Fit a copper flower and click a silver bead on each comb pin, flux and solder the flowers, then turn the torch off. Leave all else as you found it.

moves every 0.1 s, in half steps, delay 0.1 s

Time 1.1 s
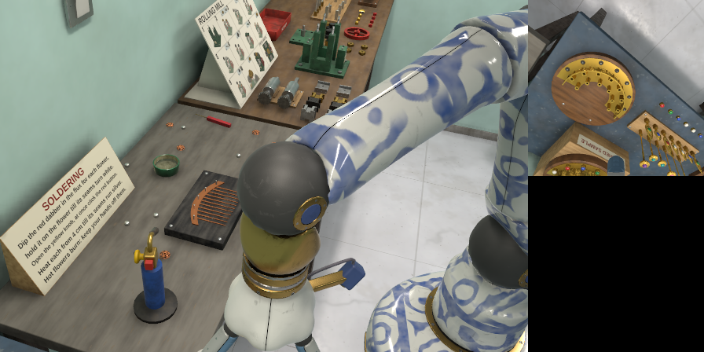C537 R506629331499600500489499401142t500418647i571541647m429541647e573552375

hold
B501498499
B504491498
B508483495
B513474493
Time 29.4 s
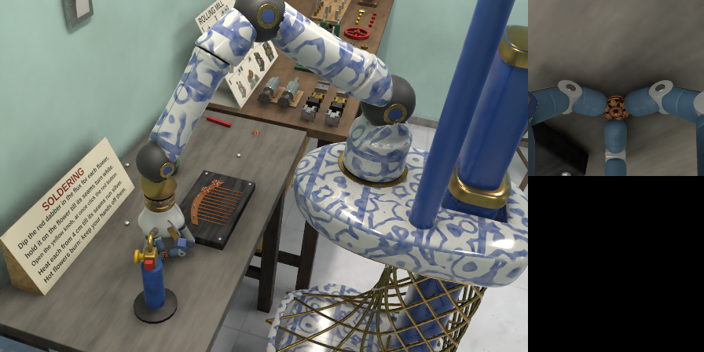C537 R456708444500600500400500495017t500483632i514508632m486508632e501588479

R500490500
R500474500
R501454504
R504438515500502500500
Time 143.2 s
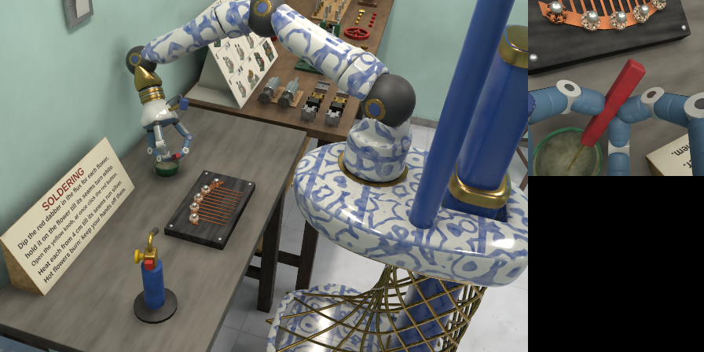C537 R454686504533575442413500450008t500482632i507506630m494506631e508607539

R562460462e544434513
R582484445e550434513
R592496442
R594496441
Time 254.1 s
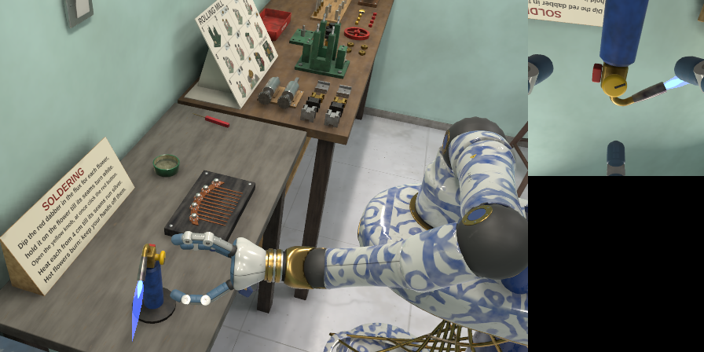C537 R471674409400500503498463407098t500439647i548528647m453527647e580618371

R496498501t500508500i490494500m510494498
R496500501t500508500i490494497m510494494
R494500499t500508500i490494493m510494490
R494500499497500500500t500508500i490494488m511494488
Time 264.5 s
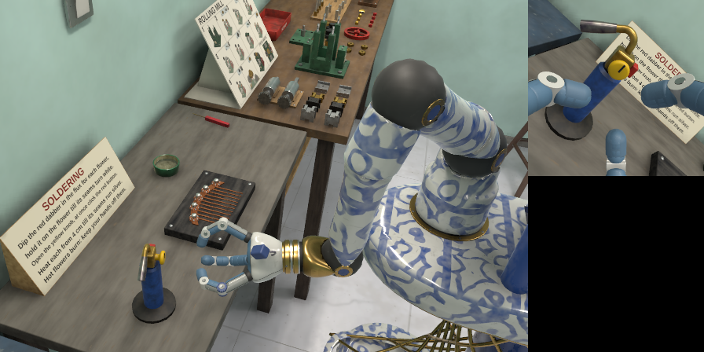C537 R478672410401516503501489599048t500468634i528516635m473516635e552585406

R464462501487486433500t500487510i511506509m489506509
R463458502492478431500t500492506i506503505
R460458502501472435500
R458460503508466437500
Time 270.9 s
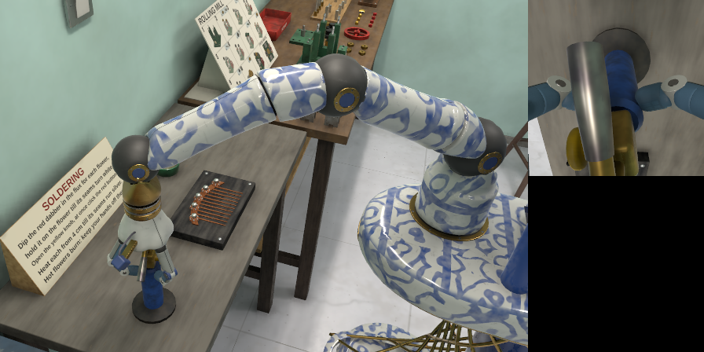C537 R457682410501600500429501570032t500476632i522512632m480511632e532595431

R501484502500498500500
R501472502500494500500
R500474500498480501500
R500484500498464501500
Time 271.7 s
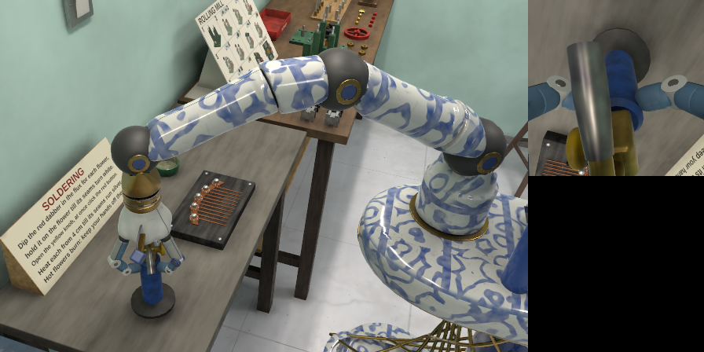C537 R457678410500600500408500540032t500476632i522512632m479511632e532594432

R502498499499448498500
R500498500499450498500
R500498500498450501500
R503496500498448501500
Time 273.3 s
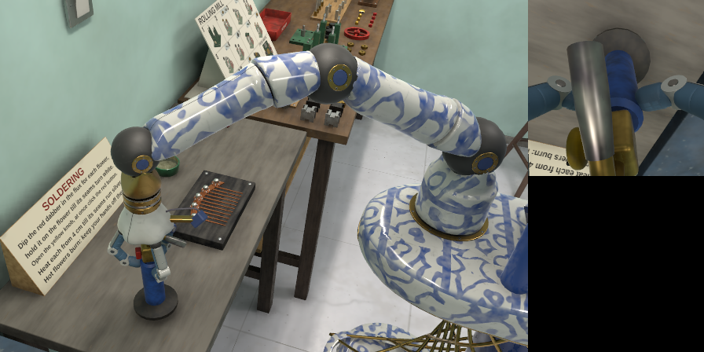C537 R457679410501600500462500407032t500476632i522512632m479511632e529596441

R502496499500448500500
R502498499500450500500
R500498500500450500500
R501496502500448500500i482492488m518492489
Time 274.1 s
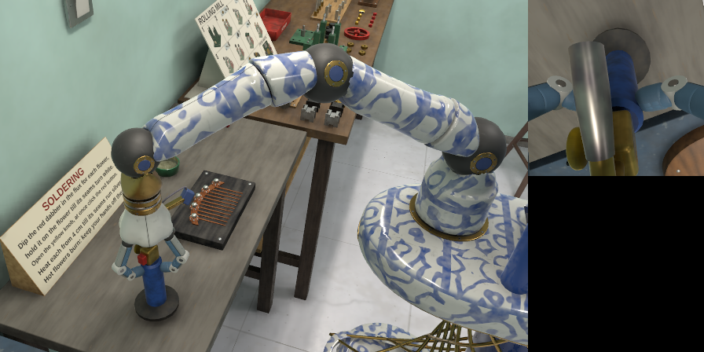C537 R457679410500600500537499407032t500477632i522512632m479511632e528597444

R502496499500450500500
R502498499498452501500
R500500500498456501500
R500504500500462500500
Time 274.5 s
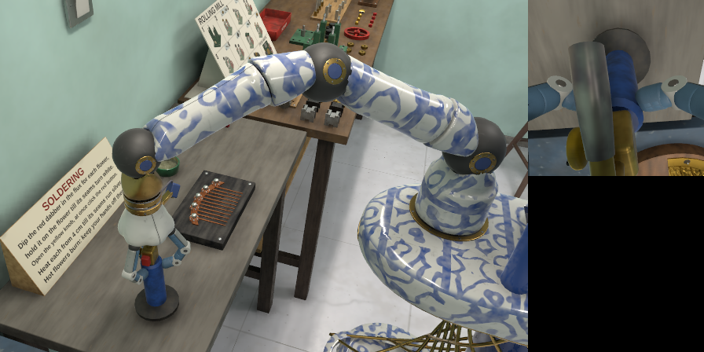C537 R458679410500600500567500426032t500477632i522512632m479511632e528598446

R500514500500476500500
R503518500
R503512500
hold
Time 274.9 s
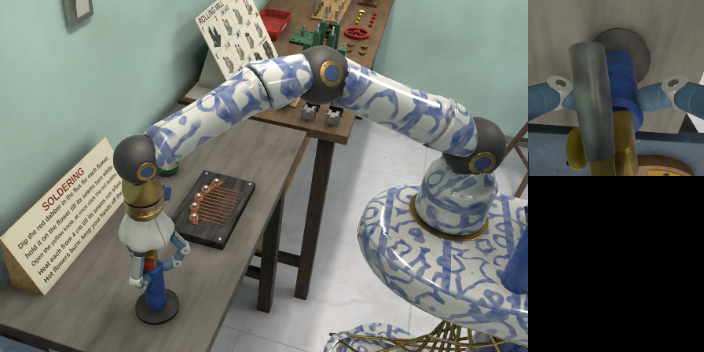C537 R458682410500600500575500434032t500477632i522513632m479511632e527599446

hold
Rt500511493m519493489
R500502500t500509495i486493492m515494493
Rt500503499i495498498m505498498
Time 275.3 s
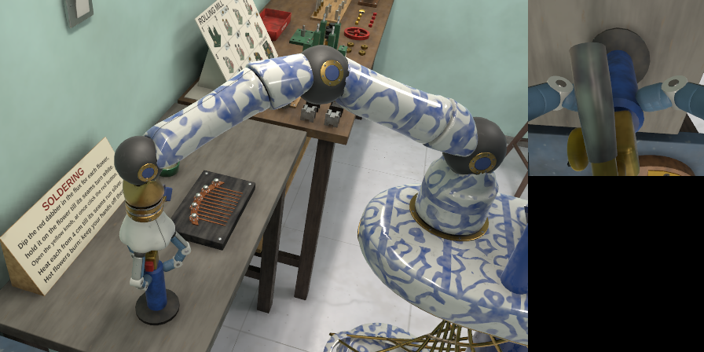C537 R458682410500600500575500434032t500477631i522513632m480512632e527599446

Rt500499500i500500501m500499500
Rt500498500i501500500m499500500
Rt500498500i501501499m498501500
Rt500497500i501501499m498501500
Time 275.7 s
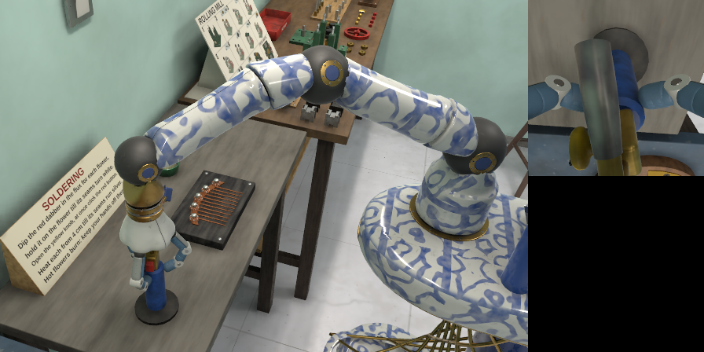C537 R458682410500600500575500434036t500475632i524514633m478512633e527599446

Rt500494500i504503500m494503500
Rt500491504i510506507m490506506
Rt500489510i513508513m487508512
Rt500486513i513507512m486508512
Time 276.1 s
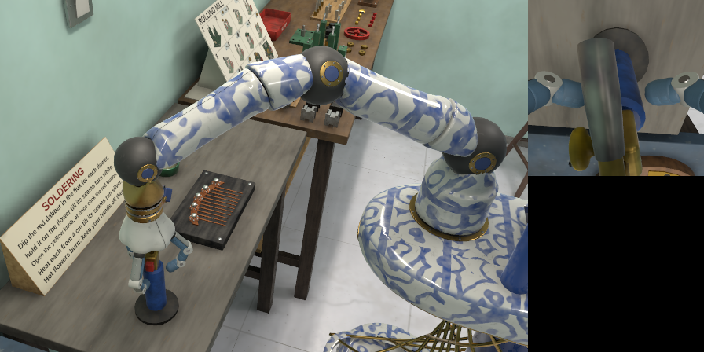C537 R458683410500600500575500434053t500467634i531518637m471516636e527599446

Ri507504507
Rt500494504
Rm499501501
Rt500497501
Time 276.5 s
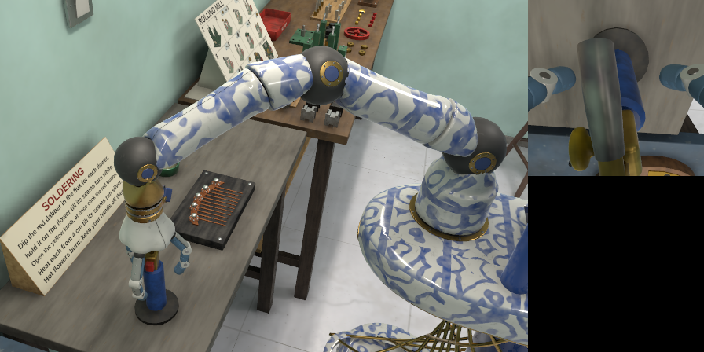C537 R458683410500600500575500434077t500455646i541524647m459523646e527599446

hold
hold
R500496500
R500482500
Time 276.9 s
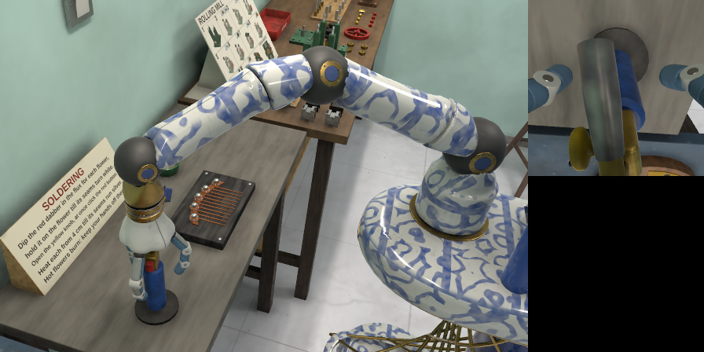C537 R458682410500600500575500433079t500453647i541524647m459524646e527599446

R500464500
R498444501
R498432501
R500424500
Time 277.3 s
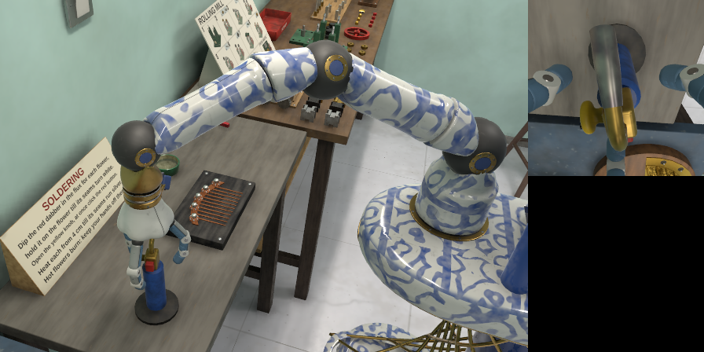C537 R457672410500600500575500434079t500453647i541524647m459524646e529595446

R500424500
R498422501
R498428501
R500442500
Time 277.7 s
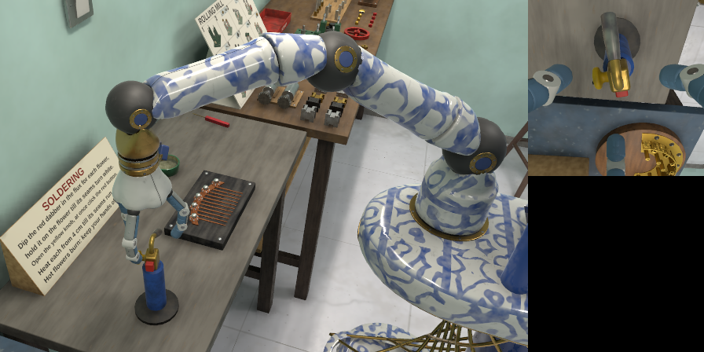C537 R457655410500600499575500434079t500453647i541524647m459524646e531592444

R500460500
R500478500
hold
R500500500
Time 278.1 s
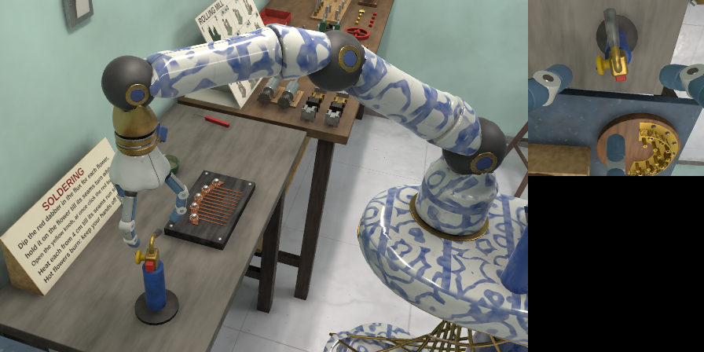C537 R458650410500600500575500434079t500453647i541524647m459524646e532591443

hold
hold
hold
hold
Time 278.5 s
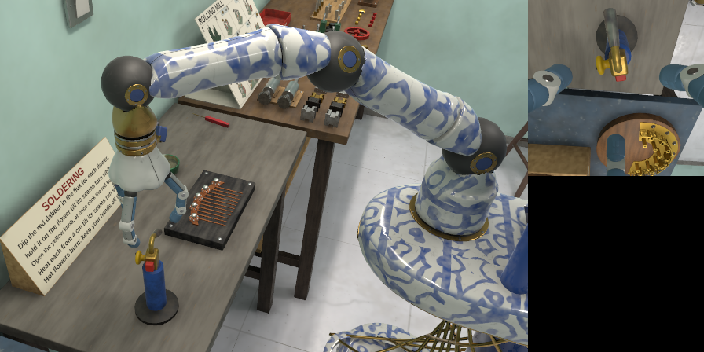C537 R458650410500600500575500434079t500453647i541524647m459524646e532591443

R500502500
hold
hold
hold
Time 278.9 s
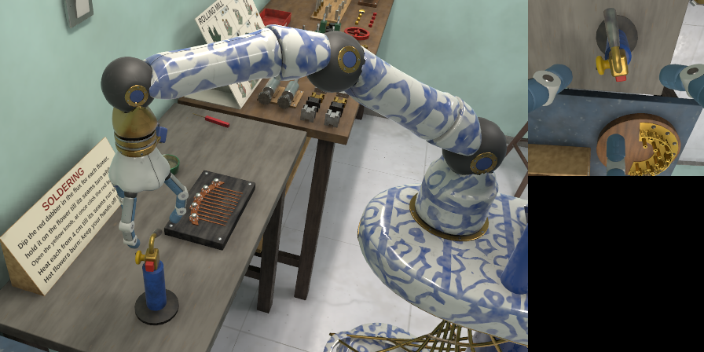C537 R457650410500600500575500434079t500453647i541524647m459524646e532591443

hold
hold
hold
hold
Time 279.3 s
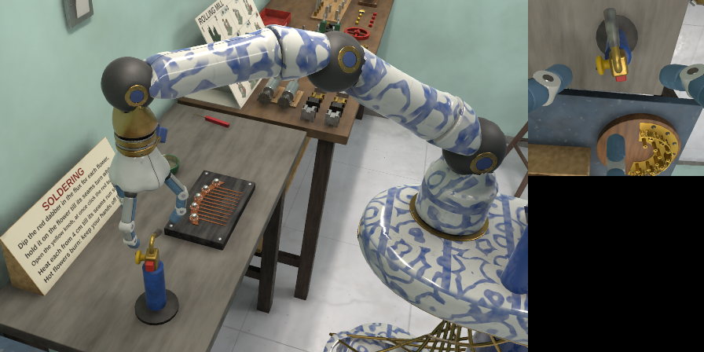C537 R457650410500600500575500434079t500453647i541524647m459524646e532591443

hold
hold
hold
hold
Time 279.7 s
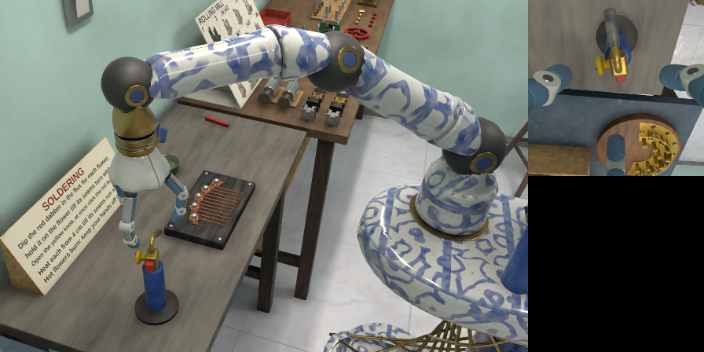C537 R457650410500600500575500434079t500453647i541524647m459524646e532591443

hold
hold
hold
hold
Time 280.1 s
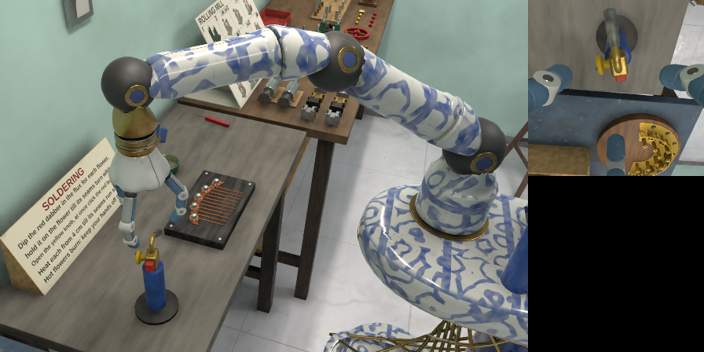C537 R457650410500600500575500434079t500453647i541524647m459524646e532591443

done
